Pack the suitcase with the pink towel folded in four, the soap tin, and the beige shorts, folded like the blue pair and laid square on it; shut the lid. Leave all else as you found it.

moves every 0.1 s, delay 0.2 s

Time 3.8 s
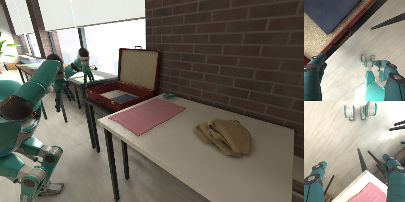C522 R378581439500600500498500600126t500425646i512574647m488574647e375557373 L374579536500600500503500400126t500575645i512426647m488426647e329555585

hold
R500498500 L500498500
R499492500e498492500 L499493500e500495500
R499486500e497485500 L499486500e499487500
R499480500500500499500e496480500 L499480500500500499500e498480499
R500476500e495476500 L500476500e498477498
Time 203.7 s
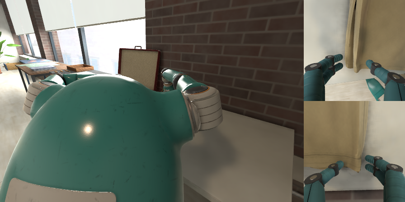C522 R536604506519596519428501569050t500466645i512533647m488533646e536546422 L465606437519598491570480431054t500536645i512465647m488465647e380546430

R497486501 L498485503
R498484501 L499484502
R499485500 L499486500
R499491499 L499492500
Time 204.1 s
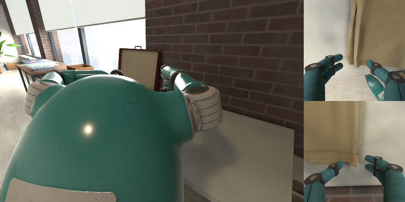C522 R535597507519596519428500569050t500466645i512533647m488533646e532542422 L464600439519598491570480431054t500536645i512465647m488465647e380543430

hold
hold
hold
R502493495499496500500t500494500i500506500m500506500 L502495501500496502500t500506500i500494500m500494500
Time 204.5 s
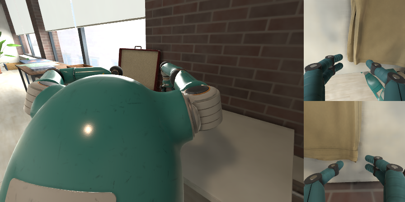C522 R535594507519596519428501569050t500466645i512533647m488533646e533541422 L464597439519598491570480431054t500536645i512465647m488465647e380542430

R505486490498491500500t500490500i500510500m500510500e540491497 L503489502500492504500t500508500i500492500m500492500
R508483487497489501500e539488494 L504486503501491504500m500492500
R508482482496487501500 L504485504501489505500
R508479479495485500500 L504483505501487506500
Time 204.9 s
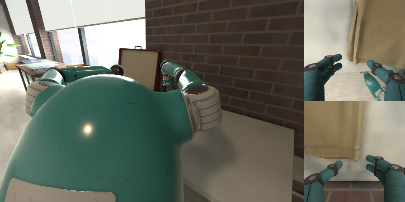C522 R536591504518597519422502563062t500460645i512539647m488539647e546538421 L465593439516598492576482437064t500541645i512460647m488460647e382539431

R509478477495484500500 L506481505502486506500
R508479476495484500500 L507482505502486506500
R508481475495484500500 L506484506501486506500
R507482475495484501500 L506485507501487506500
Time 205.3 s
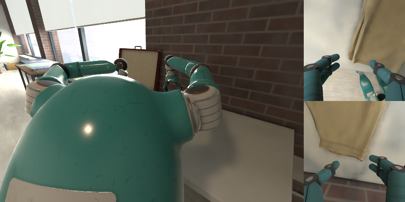C522 R540582494514598516410506543069t500456645i512542647m488543646e561534416 L467586442509600497588491453069t500544645i512458647m488457647e389534434

R507484474495484501500 L507486507501486505500
R507487473495485500500 L507488507501486504500
R506489472496485500500e524492484 L506489507501485503500
R505489472497485501500 L507489508501484501500
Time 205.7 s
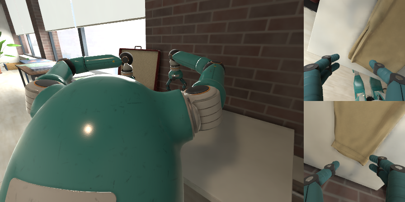C522 R543575482510599512402508519069t500456645i512542647m488543646e573531411 L469580445501600499596499472069t500544645i512457647m488457647e396529435

R505489471497485501500 L507489508500483500500
R504490469497485501500 L507490508500483500500
R504490468497485501500 L508491509500483500500
R503490468497485501500 L508491509500483500500
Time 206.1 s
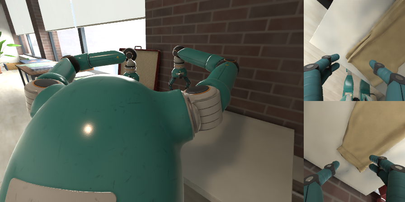C522 R545570469508599510400508496069t500456645i512542647m488543646e583528403 L472575448499600499600500497069t500544645i512457647m488457647e400527436

R503491467497485501500 L508491509501483500500
R502491465497485501500 L508491509501484500500e510490500
R501492465497485501500e515493481 L509492509500484500500
R501493464497484501500e515493480 L509492510500483500500
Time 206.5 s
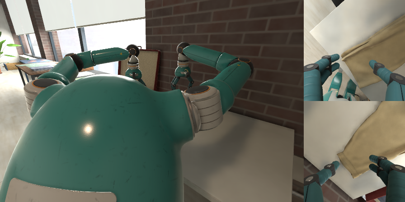C522 R546566455504600508404506473069t500456645i512542647m488543646e592527395 L476571452500600500597501523069t500544645i512457647m488457647e405523436

R501493463497484501500e515495479 L509493511501483500500
R500495462497485501500e514496479 L510495510501483500500
R499495461497485501500 L510494510500483500500
R499495461497485501500 L510495511500484500500
